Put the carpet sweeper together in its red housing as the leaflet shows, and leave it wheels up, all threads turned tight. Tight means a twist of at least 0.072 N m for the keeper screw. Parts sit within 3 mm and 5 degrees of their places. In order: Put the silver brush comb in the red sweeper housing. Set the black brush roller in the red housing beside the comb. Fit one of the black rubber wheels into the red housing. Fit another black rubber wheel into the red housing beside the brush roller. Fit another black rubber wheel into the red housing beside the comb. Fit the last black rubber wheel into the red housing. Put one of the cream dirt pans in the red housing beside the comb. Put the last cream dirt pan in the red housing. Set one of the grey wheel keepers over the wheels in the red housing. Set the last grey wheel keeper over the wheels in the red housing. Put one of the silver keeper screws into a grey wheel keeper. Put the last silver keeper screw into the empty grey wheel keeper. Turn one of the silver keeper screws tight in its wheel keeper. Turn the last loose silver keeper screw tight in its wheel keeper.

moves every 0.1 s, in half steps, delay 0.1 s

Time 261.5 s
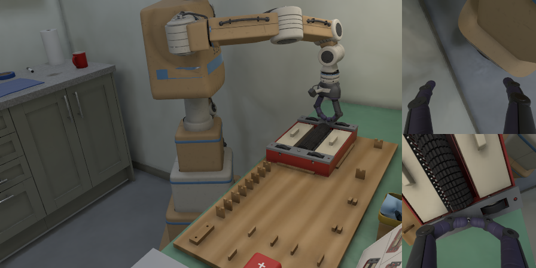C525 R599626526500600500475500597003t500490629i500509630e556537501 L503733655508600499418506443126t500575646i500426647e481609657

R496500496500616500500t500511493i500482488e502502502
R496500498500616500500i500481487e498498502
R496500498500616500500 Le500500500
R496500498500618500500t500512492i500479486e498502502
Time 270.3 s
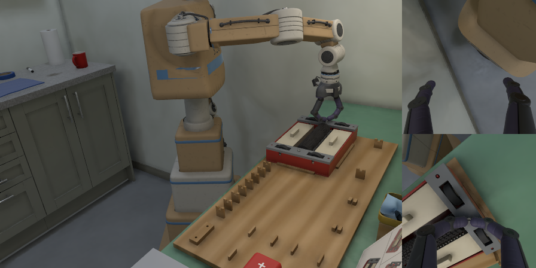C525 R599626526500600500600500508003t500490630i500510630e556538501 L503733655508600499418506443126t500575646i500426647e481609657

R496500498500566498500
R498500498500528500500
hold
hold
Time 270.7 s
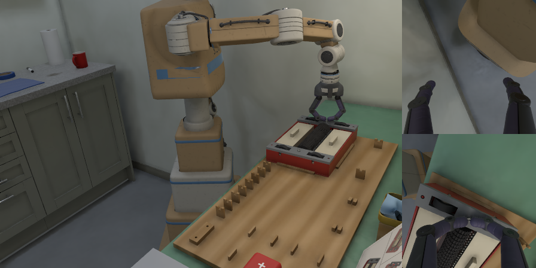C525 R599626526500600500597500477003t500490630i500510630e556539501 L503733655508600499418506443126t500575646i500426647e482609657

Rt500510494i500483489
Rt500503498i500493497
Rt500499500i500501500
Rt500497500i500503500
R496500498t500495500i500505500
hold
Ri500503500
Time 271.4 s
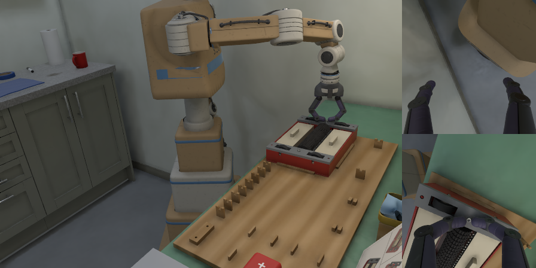C525 R599627526500600499598500478012t500485630i500514630e556539501 L503733655508600499418506443126t500575646i500426647e482609657

hold
R498498498502492500500
R498498498502456500500
R498498498500414500500
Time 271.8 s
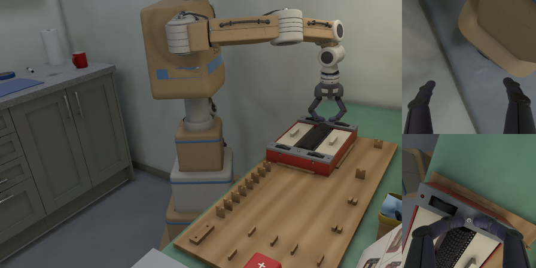C525 R599627526500600500599500489013t500485630i500514630e556538500 L503733655508600499418506443126t500575646i500426647e482609657

R498496500500392498500
R496496500500390500500e502476506
R496496498500388500500
R498498500500390500500
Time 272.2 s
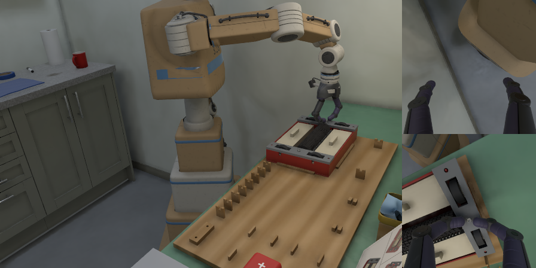C525 R599627526500600500579500562013t500485630i500514630e556534501 L503733655508600499418506443126t500575646i500426647e482609657

R498498498500388500500
R498498498500386500500e502490504
R498498498500386500500e502498502
R496498498500388500500e500504500
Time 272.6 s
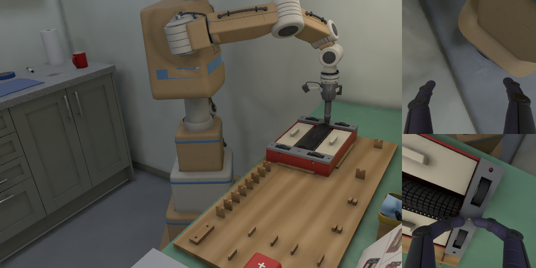C525 R599627526500600500511500599013t500485630i500514630e556532502 L503733655508600499418506443126t500575646i500426647e482609657

R496498500500388500500
R496498500500388500500e500502502
R498496500500388500500
R498498498500388500500e502506500
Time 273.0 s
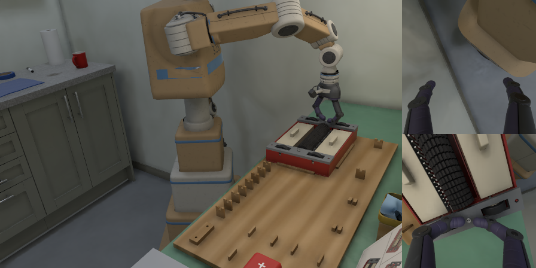C525 R599627526500600500438500578013t500485630i500514630e556531502 L503733655508600499418506443126t500575646i500426647e482609657

R498496498500388500500
R498498498500388500500e502506500
R498498498500388500500
R498498498500388500500e502506502
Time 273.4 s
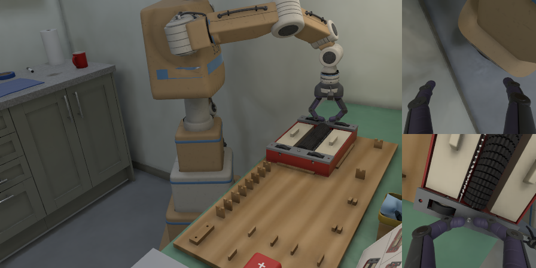C525 R599627526500600500400500500013t500485630i500514630e556531502 L503733655508600499418506443126t500575646i500426647e482609657

R496496498500388500500e500502502
R496498498500390500500e500508500
R498498498500390500500
R498498498500390500500e502502502
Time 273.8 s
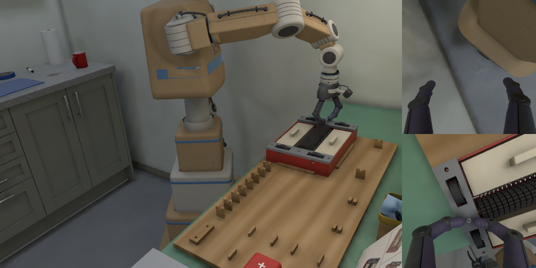C525 R599627526500600500423500437013t500485630i500514630e556532502 L503733655508600499418506443126t500575646i500426647e482609657

R498498498500386498500
R496498498500386500500e502506498
R496498498500386500500i500501501
R498498498500390500500e500498504
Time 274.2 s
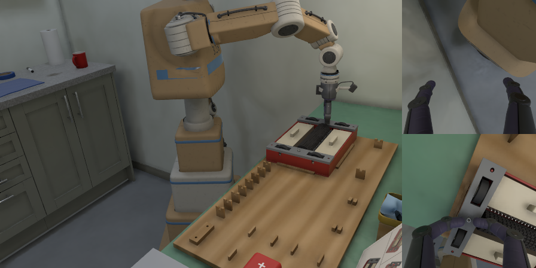C525 R599627526500600500491500400013t500485630i500514630e556531502 L503733655508600499418506443126t500575646i500426647e482609657

R498496500500388500500
R498496500500398500500
R498498498500432500500
R498498498502474500500
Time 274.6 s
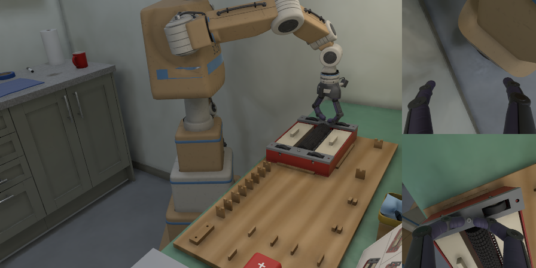C525 R599627526500600499557499418013t500485630i500515631e555528503 L503733655508600499418506443126t500575646i500426647e482609657

hold
R496498498500500500500
Rt500505500i500495500
hold
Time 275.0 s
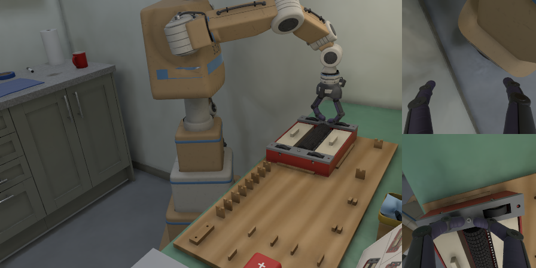C525 R599627526500600500557500418012t500486630i500514631e555528503 L503733655508600499418506443126t500575646i500426647e482609657

Ri500495500
Rt500503500i500495500
Rt500501499i500496498
Rt500502498i500495496
R498498498500506500500t500503498i500494496
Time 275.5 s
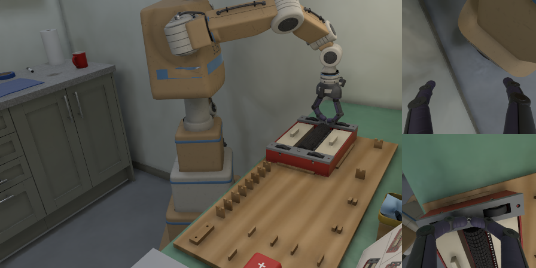C525 R599627526500600500557500418004t500489630i500510630e555528503 L503733655508600499418506443126t500575646i500426647e482609657

R498498500500544500500
R498498500500584500500i500495498
R498498500502606498500i500494498
R498500498500610498500i500493497
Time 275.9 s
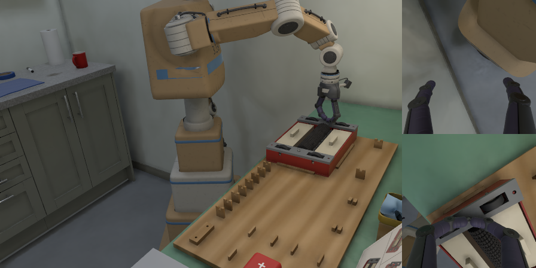C525 R599626526500600500512500401003t500490629i500510630e556531502 L503733655508600499418506443126t500575646i500426647e482609657

R496500498500612500500t500504498
R496500498500610500500i500492496
R498500500500610500500
R498500500500610500500t500505497i500490494
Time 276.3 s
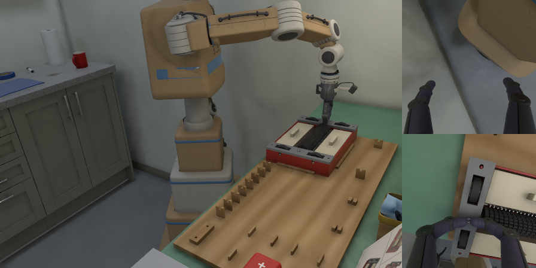C525 R599626526500600500439500421003t500490629i500509631e556535501 L503733655508600499418506443126t500575646i500426647e482609657

R498500500500612500500
R498500498500612500500t500506497i500489494e500510504
R498500498500612500500t500507496i500488493
R498500498500612500500e502500504
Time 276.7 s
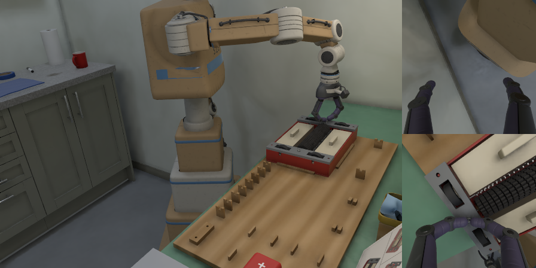C525 R599626526500600500401500488003t500490629i500510631e556538501 L503733655508600499418506443126t500575646i500426647e482609657

R498500498500612500500i500486492e498498504
R498500498500612500500e500496504
R498500498500610500500t500508495i500485490
R498500498500610498500e500504498
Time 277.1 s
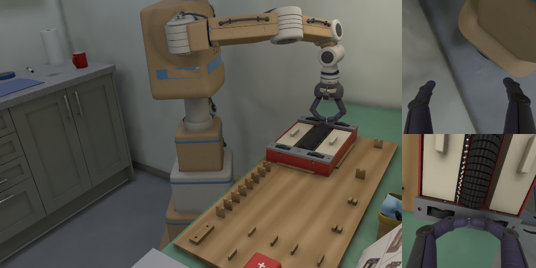C525 R599626526500600500428500570003t500490629i500510631e556538501 L503733655508600499418506443126t500575646i500426647e482609657

R498500498500610498500t500509494i500483489e500500498
R498500498500610500500e498498504
R498500498500612500500t500510494i500482488
R498500498500614500500e498504504
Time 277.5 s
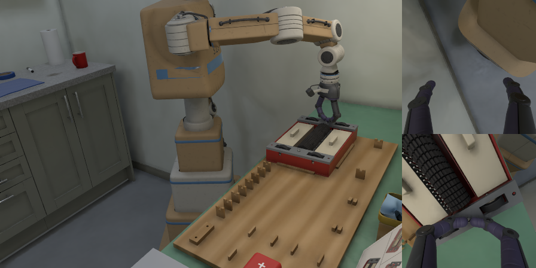C525 R599626526500600500498500600003t500490629i500509631e556538501 L503733655508600499418506443126t500575646i500426647e482609657

R498500498500612500500t500511493i500481487
R498500498500610500500i500480486e498500504
R498500498500610500500t500512492i500479485
R498500498500612498500e500496500
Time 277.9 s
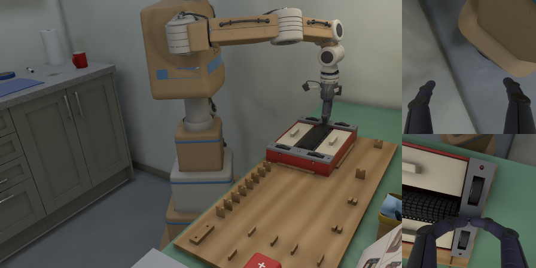C525 R599626526500600499562501579003t500490629i500509631e556538501 L503733655508600499418506443126t500575646i500426647e482609657

R498500498500614498500
R498500496502612500500t500513491i500478484e500500498
R498500496502610500500e502500500
R498500498500602500500
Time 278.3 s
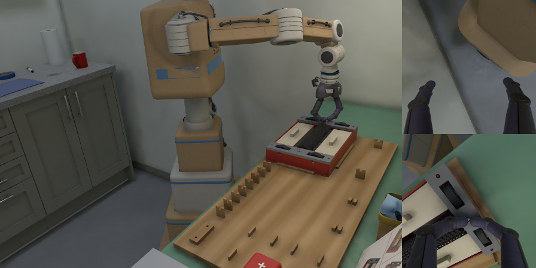C525 R599627526500600500599500510003t500490629i500509631e556538501 L503733655508600499418506443126t500575646i500426647e483609657

R498500498500566500500
R496500498500528500500
hold
hold
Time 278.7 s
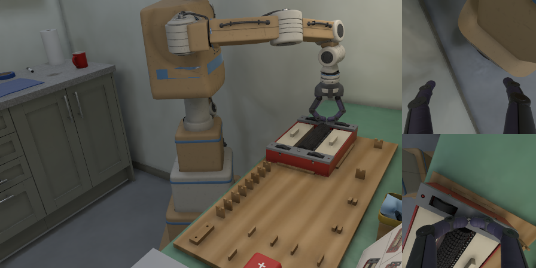C525 R599626526500600500598500480003t500490629i500509631e556539501 L503733655508600499418506443126t500575646i500426647e483609657

Rt500510494i500483489
Rt500503498i500493497
Rt500499500i500501500
Rt500497500i500503500
Rt500495500i500505500
Rt500496500
Ri500503500
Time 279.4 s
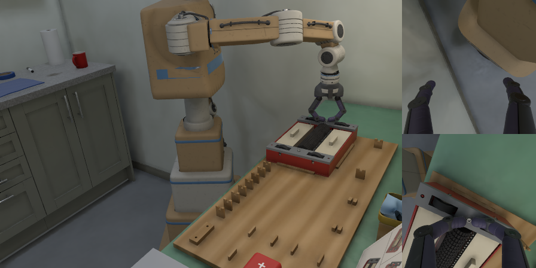C525 R599627526500600500598500481012t500485629i500514631e556539501 L503733655508600499418506443126t500575646i500426647e483609657

R498496498
R498496498500492498500t500500501
R498496498500456498500
R498498498500416500500
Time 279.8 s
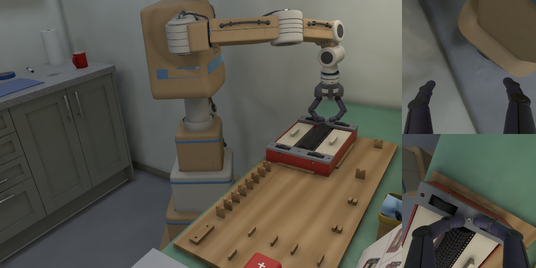C525 R599627526500600500600500492013t500485630i500515631e556539500 L503733655508600499418506443126t500575646i500426647e483609657

R498498500500394500500
R496496500500390500500e500478504
R496496498500392500500
R496496498500390500500
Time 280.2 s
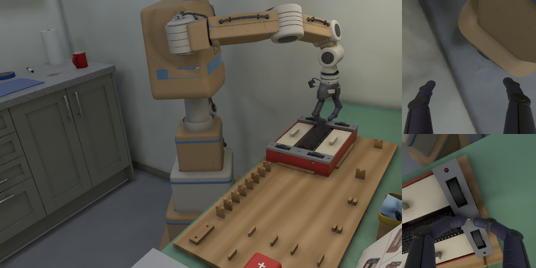C525 R599627526500600500571500571012t500486630i500515631e556535501 L503733655508600499418506443126t500575646i500426647e482609657

R498498498500388500500t500499500
R498500498500390500500
R498498498500392500500e500496504
R496498498500390500500
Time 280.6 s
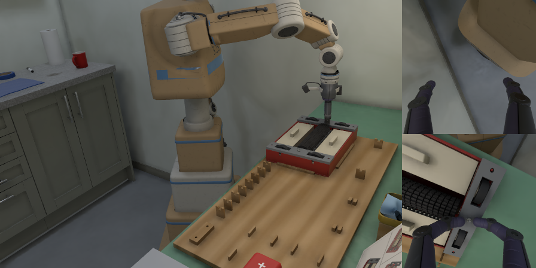C525 R599627526500600500511500599013t500485630i500515631e556532502 L503733655508600499418506443126t500575646i500426647e482609657

R496498498500388500500e498506502
R498498500500388500500
R498498498500390500500e500504502
R496498500500390500500
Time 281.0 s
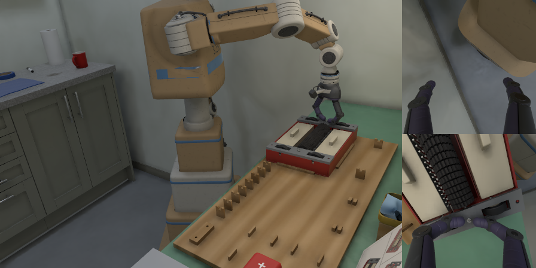C525 R599627526500600500430500572013t500485630i500515631e556532502 L503733655508600499418506443126t500575646i500426647e483609657

R496496498500388500500e500504500
R498496498500388500500
R498498498500390500500e500508502
R496498500500390500500
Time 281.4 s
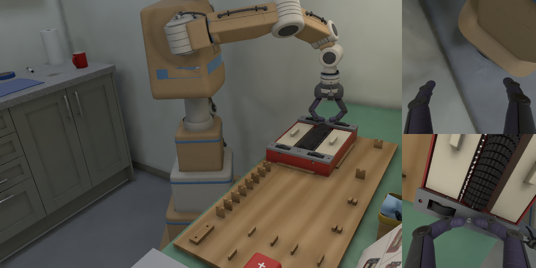C525 R599627526500600500401500511013t500485630i500515631e556531502 L503733655508600499418506443126t500575646i500426647e482609657

R496498498500388500500e500502502
R498496498500390500500e502504502
R498496498500388500500
R498498498500388500500e502504502
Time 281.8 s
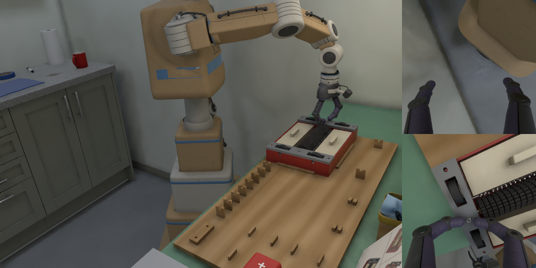C525 R599627526500600500430499429013t500485630i500514630e556531502 L503733655508600499418506443126t500575646i500426647e482609657

R498498498500388498500e498506500
R498500498500392500500
R496500500500390500500e502500502
R496496500500390500500e502506498
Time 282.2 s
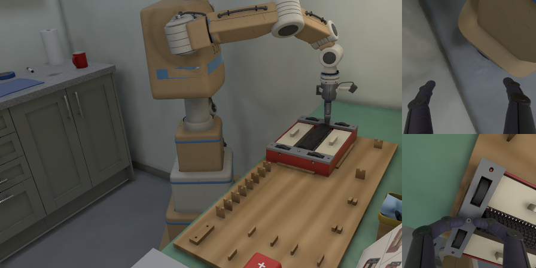C525 R599627526500600500499500400013t500485630i500514630e556531502 L503733655508600499418506443126t500575646i500426647e483609657

R498496498502388500500
R498498498500394500500
R498498498500434500500
R496496498500474500500
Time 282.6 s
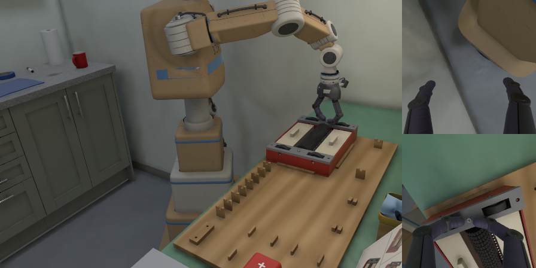C525 R599627526500600500555500417013t500485630i500514630e555530503 L503733655508600499418506443126t500575646i500426647e482609657

hold
hold
Rt500505500i500495500
hold
Rt500505500i500495500
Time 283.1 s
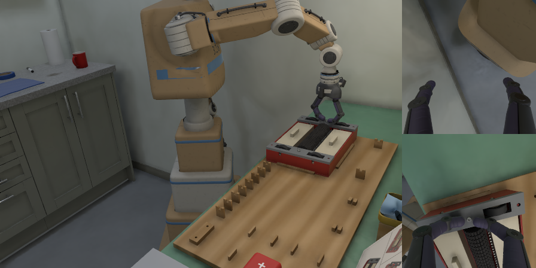C525 R599627526500600500556500417009t500487630i500513631e555529502 L503733655508600499418506443126t500575646i500426647e482609657

Rt500504500i500495500
Rt500500499i500497498
Rt500501498i500495497
R498500500500506500500t500503498i500494497
R498500500500544500500
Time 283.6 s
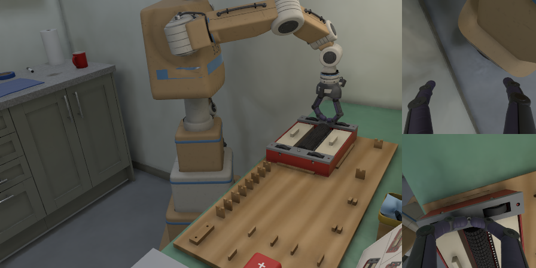C525 R599627526500600500554500416003t500489629i500509630e555530503 L503733655508600499418506443126t500575646i500426647e482609657

R498498500500584500500
R498500500500606500500i500494497
R498500498500612498500
R498500498500612498500t500504498i500493496
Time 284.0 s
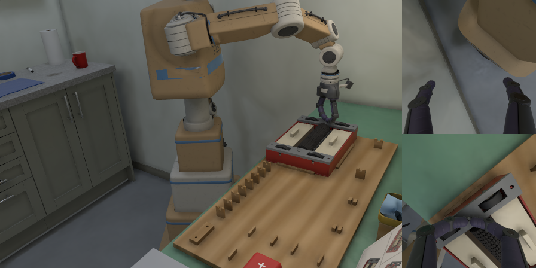C525 R599626526500600500491500400003t500490630i500510630e556533501 L503733655508600499418506443126t500575646i500426647e482609657

R498500498500612500500
R498500498500614500500t500505497i500491495
R498500498500612500500
R498500498500612500500i500489494e498512502
